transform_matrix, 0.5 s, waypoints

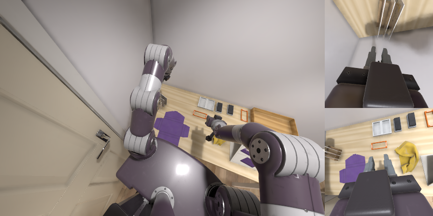R 448 -36 1035, 66 24 -71, 28 -96 -6, 30. L 527 415 1055, 7 36 -93, -98 20 0, 20. Base. Camera 1 41 1677, 44 30 -84, 56 -83 0
right matrix: 0.696 0.281 0.660 0.448 0.160 -0.958 0.239 -0.036 0.700 -0.061 -0.712 1.035; gripper: 0.030
left matrix: -0.183 -0.981 0.069 0.527 -0.911 0.196 0.363 0.415 -0.370 0.004 -0.929 1.055; gripper: 0.020
base: 0.000 0.000 0.000

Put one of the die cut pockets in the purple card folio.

right matrix: 0.696 0.281 0.661 0.449 0.159 -0.958 0.240 -0.036 0.700 -0.062 -0.711 0.934
left matrix: -0.184 -0.981 0.069 0.530 -0.911 0.196 0.364 0.418 -0.370 0.004 -0.929 0.935
